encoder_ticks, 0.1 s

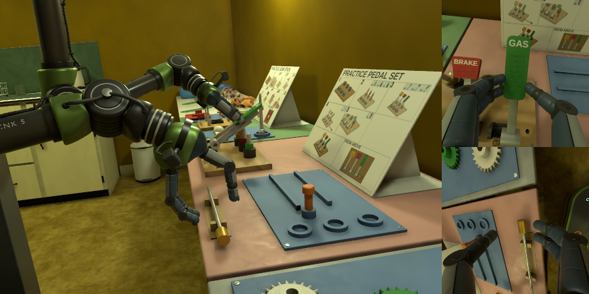R joints -30 -22 119 -38 -43 -141, 441 -105 84, 40 -4 -92, -91 -8 -39, 59, tips 0 -39 145, 12 38 146, -12 38 146. L joints 37 -10 116 55 -87 52, 502 370 144, 71 14 -70, 18 -98 -1, 29, tips 0 23 144, 12 -24 146, -12 -24 146. Torso joints 643. Base. Camera 492 -644 325, -5 97 -25, 100 3 -8
1710,1796,3402,1615,1558,443,59,0,-39,145,12,38,146,-12,38,146,2468,1938,3363,2671,1058,2644,29,0,23,144,12,-24,146,-12,-24,146,643,0,0,2048

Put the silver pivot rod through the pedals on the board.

1691,1815,3346,1632,1573,418,59,0,-39,145,12,38,146,-12,38,146,2510,1955,3344,2680,1030,2624,14,0,-1,134,12,-2,138,-12,-2,138,643,0,0,2048
